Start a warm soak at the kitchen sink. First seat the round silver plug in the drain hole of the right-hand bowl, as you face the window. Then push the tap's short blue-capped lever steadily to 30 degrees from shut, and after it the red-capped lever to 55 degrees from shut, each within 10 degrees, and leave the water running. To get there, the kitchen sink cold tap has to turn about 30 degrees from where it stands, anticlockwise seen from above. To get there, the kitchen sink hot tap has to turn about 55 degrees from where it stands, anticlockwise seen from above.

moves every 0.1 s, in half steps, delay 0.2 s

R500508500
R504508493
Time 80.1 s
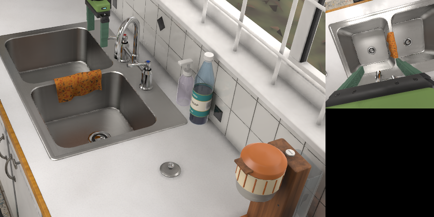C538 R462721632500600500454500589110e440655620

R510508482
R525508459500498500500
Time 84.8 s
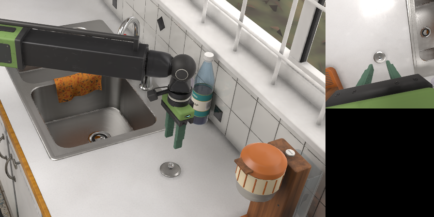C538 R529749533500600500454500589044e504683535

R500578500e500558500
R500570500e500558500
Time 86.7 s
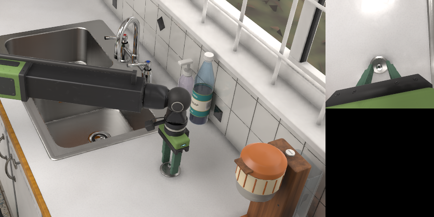C538 R529775533500600500454500589044e504709535

R500508500500500500465
hold
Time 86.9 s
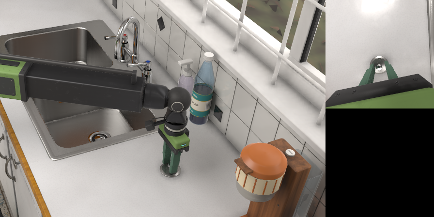C538 R529775532500600500454500589020e504709535

hold
hold
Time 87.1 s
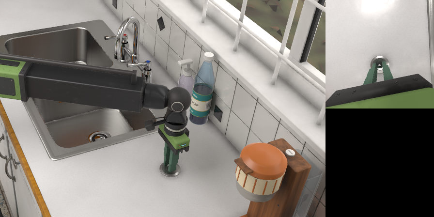C538 R529775533500600500454500589019e504709535

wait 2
R500498500e503490500
R500482500e503474500
R500464500e503458500
R500454500e503448500
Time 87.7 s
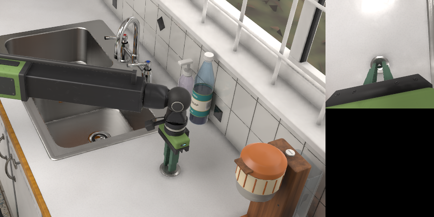C538 R529775533500600500454500589019e504709535

R500458500e503450500
R501472501e501464501
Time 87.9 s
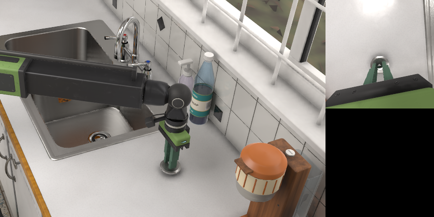C538 R529771532500600500454500589019e504706535

hold
hold
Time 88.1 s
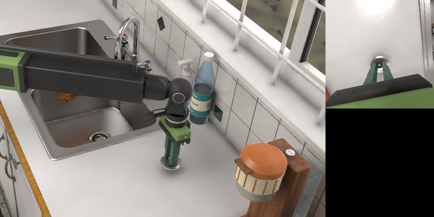C538 R529766532500600500454500589019e504700535

hold
hold
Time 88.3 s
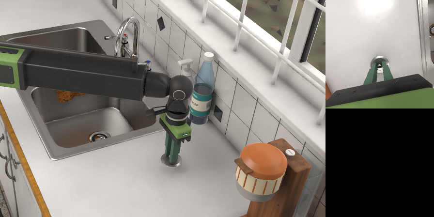C538 R530765533500600500454500589019e505699536

R491508508
R481508518
R463506539
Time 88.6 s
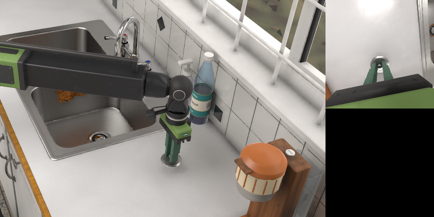C538 R530765533500600500454500589019e505699536

R445506559
R429508579500498500500
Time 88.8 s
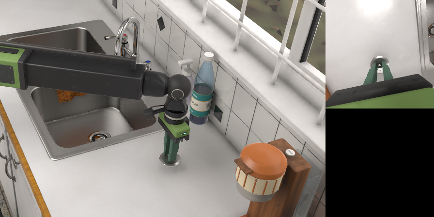C538 R527765535500600500454500589019e502699538

R418508593
R412508599503498500500
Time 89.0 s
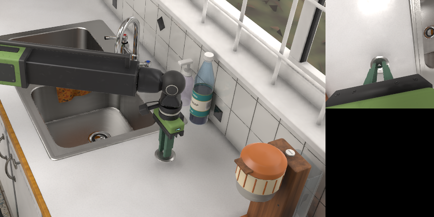C538 R522765541501600500453501588019e496699543

R411508600503498500500
R409508599
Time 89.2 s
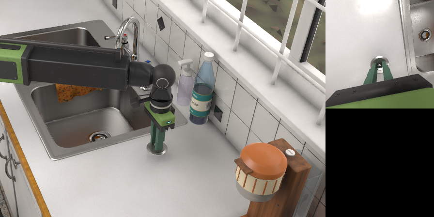C538 R516765547501600500453501588019e492699547

R411508600
R409508599501498501500
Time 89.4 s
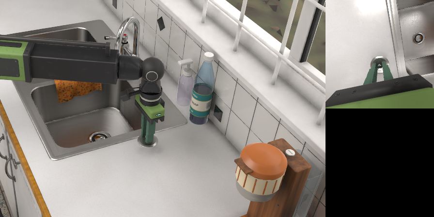C538 R507765558501600500452500588019e481699557

R409508599503498500500
R409508599
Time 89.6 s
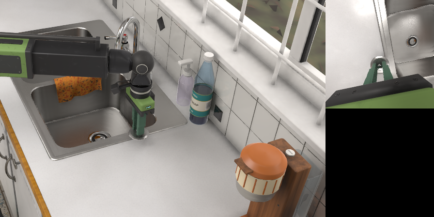C538 R499765566501600500452500588019e473699564

R409508599501498499500
R411508600
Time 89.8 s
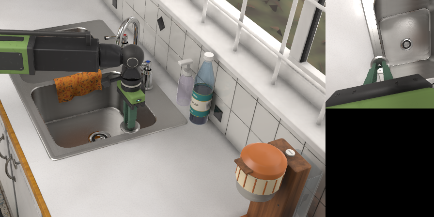C538 R491765574502600501452500587019e465699571

R415508602
R420508608
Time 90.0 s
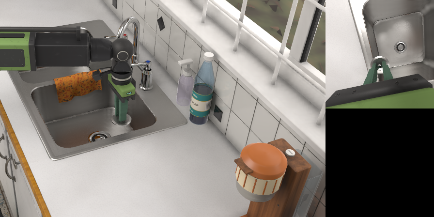C538 R486765580502600501451500587019e461699574

R427508609500502503500
R439508606
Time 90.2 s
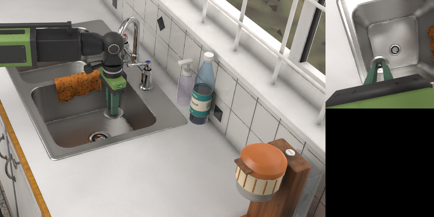C538 R477765591503600501451501587019e451699585

R452508600499504504500
R468508579500504503500
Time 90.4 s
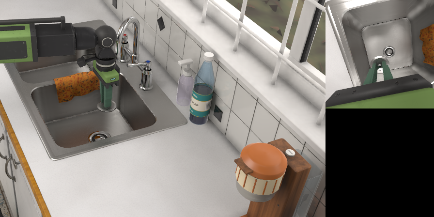C538 R472765598502600500451501587019e448699589

R479508556500504503500
R490508530
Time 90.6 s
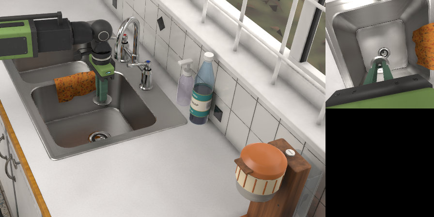C538 R468765606501600500452501588019e444699597

hold
hold
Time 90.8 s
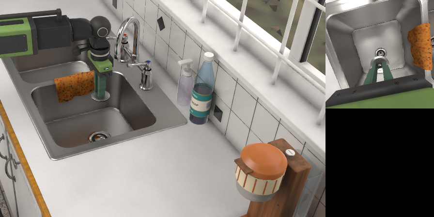C538 R467765611501600500453501588019e443699601

hold
hold
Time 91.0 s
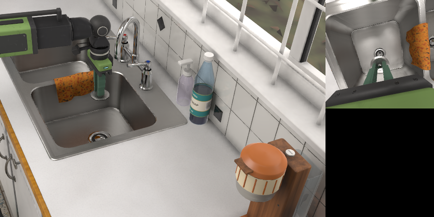C538 R466765612500600500454500589019e443699603

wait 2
R500514500
R500522500e503516500
R500536500e503528500
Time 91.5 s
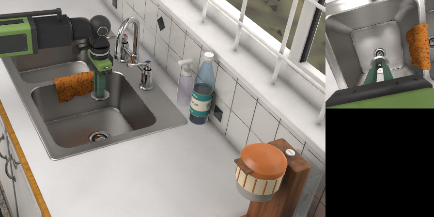C538 R466765612500600500454500589019e443699603

R500550500e503540500
R500562500e503552500
